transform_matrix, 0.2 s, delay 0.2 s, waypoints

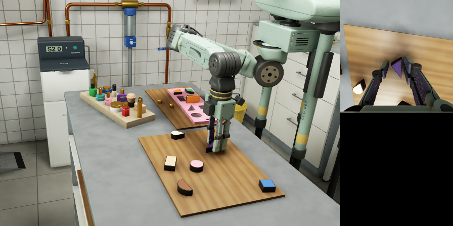R 571 276 34, 0 0 -100, -13 99 0, 38. Base. Camera 1038 1103 545, -32 -85 -41, -94 33 5
matrix: -0.991 -0.131 0.000 0.571 -0.131 0.991 -0.002 0.276 0.001 -0.002 -1.000 0.034; gripper: 0.038
base: 0.000 0.000 0.000

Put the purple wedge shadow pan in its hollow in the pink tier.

matrix: -0.993 -0.121 0.001 0.571 -0.121 0.993 0.000 0.276 -0.001 0.000 -1.000 0.034; gripper: 0.016
base: -0.001 0.000 0.000
